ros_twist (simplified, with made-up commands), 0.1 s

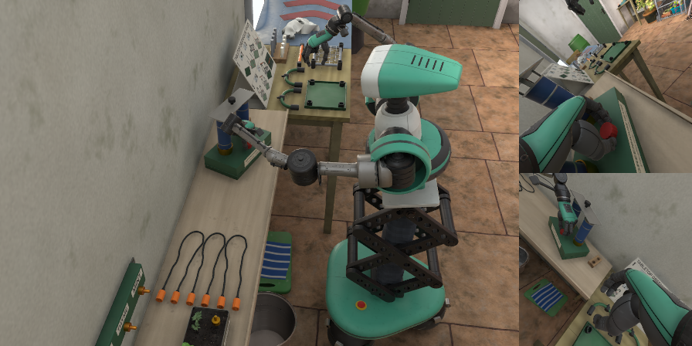R 353 -431 273, 0 -1 -100, 98 20 0, 42, tips 15 18 125, 24 75 125, 7 76 126, -10 40 66, -21 39 60. L 589 -111 80, 2 -13 -99, 21 97 -13, 25, tips 16 -25 124, 23 -65 125, 6 -65 125, -10 -42 56, -22 -41 51. Base. Camera 290 1435 1316, 12 -74 -66, -99 -15 -2

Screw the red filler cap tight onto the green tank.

right_twist: {linear: {x: 0.000, y: 0.000, z: 0.000}, angular: {x: 0.00, y: 0.00, z: 0.00}}
right_gripper: {position: 0.042}
right_thumb: {thumb_x: 0.000, thumb_y: 0.000, thumb_z: 0.000}
right_index: {index_x: 0.000, index_y: 0.000, index_z: 0.000}
right_middle: {middle_x: 0.000, middle_y: 0.000, middle_z: 0.000}
right_ring: {ring_x: 0.000, ring_y: 0.000, ring_z: 0.000}
right_little: {little_x: 0.000, little_y: 0.000, little_z: 0.000}
left_twist: {linear: {x: 0.000, y: 0.000, z: 0.009}, angular: {x: 0.00, y: 0.00, z: 0.00}}
left_gripper: {position: 0.011}
left_thumb: {thumb_x: 0.006, thumb_y: 0.069, thumb_z: 0.020}
left_index: {index_x: 0.005, index_y: -0.025, index_z: 0.009}
left_middle: {middle_x: 0.000, middle_y: -0.027, middle_z: 0.011}
left_ring: {ring_x: 0.011, ring_y: 0.000, ring_z: 0.005}
left_little: {little_x: 0.000, little_y: 0.000, little_z: 0.000}
cmd_vel: {linear: {x: 0.000, y: 0.000}, angular: {z: 0.00}}
